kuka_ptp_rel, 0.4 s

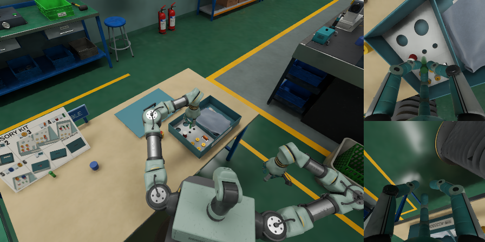R joints 97 64 -74 136 -118 129 119, 330 -282 149, 0 0 -100, 1 100 0, 27, tips 0 -21 146, 19 11 147, -19 11 147. L joints 101 28 -95 74 -118 114 -24, 591 181 126, 0 0 -100, 84 -54 0, 13, tips 0 14 147, 13 -7 146, -13 -7 146. Torso joints 260. Base. Camera -182 113 1062, 63 11 -77, 23 -97 5

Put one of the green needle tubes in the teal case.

L: PTP_REL {A1 -2.37, A2 0.07, A3 0.09, A4 0.36, A5 -0.58, A6 -2.27, A7 1.42}
L: GRIP(0.1)
